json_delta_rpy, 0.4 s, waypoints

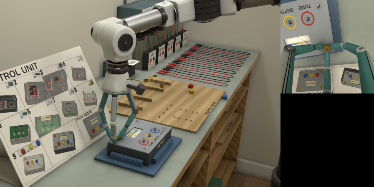R 506 277 68, 0 0 -100, 66 75 0, 15, tips 0 -14 199, 12 7 199, -11 7 199. Base. Camera 45 1179 616, 37 -85 -37, -91 -41 5

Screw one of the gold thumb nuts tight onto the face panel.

{"arm": {"position": {"x": -0.1, "y": -0.2, "z": -0.4}, "rotation": {"roll": 0.0, "pitch": 0.1, "yaw": -24.9}, "grip": 0.00, "thumb": {"thumb_x": 0.0, "thumb_y": 12.7, "thumb_z": -3.7}, "index": {"index_x": -14.9, "index_y": -8.7, "index_z": -5.6}, "middle": {"middle_x": 14.3, "middle_y": -8.2, "middle_z": -5.5}}, "base": {"forward": 0.0, "left": 0.1, "turn_left": 0.0}}
